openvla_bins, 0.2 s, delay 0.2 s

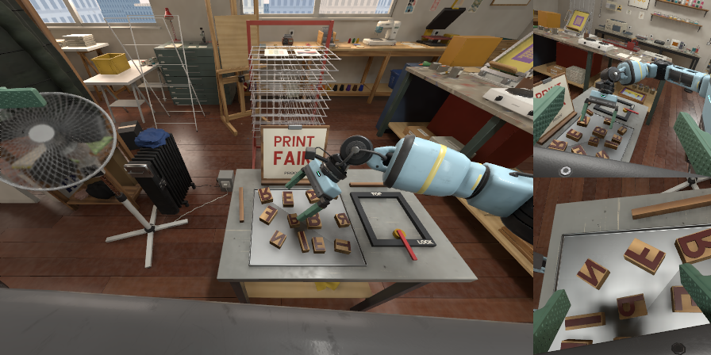R 85 66 522, -64 62 45, -19 -69 70, 110. L -277 -58 180, 95 -17 26, 30 68 -67, 110. Base. Camera 542, 0 -71 -71

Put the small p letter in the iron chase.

128 128 128 128 128 128 255 128 128 128 128 128 128 255 128 128 128
